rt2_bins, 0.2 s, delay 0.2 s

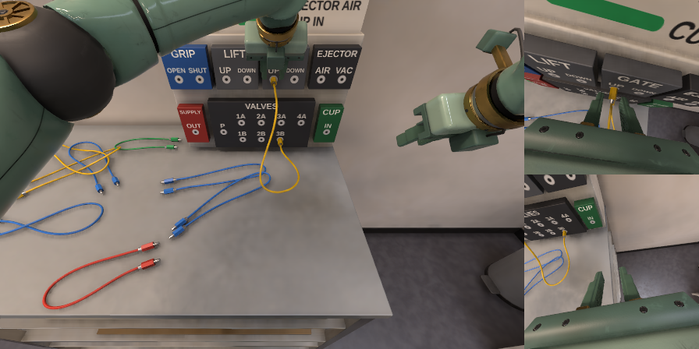R 500 -272 1050, 57 6 -82, 10 -99 0, 28. L 702 -26 1086, 58 0 -81, -1 -100 0, 28. Base. Head 0 46. Camera 185 -1 1285, 69 0 -72, 0 -100 0

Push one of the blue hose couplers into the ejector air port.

0 128 128 128 128 128 128 189 105 156 127 128 128 125 189 128 128 128 128 128
